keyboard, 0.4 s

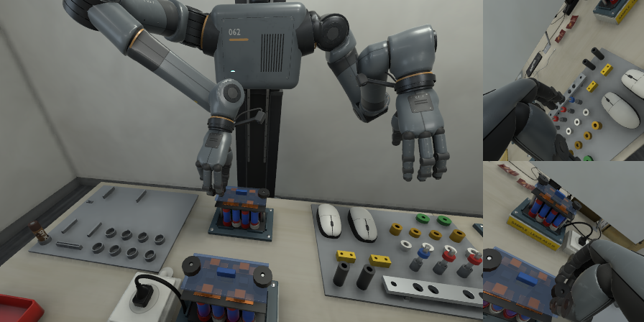R -58 332 425, 0 100 0, -34 0 -94, 19, tips 17 28 123, 25 63 125, 6 64 124, -13 42 57. L 356 245 410, 28 96 10, 21 -16 96, 96, tips 17 13 122, 29 -106 123, 6 -107 125, -18 -107 121. Base. Camera 1190, -1 52 85, 100 2 0

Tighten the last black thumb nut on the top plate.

R> e32 x14
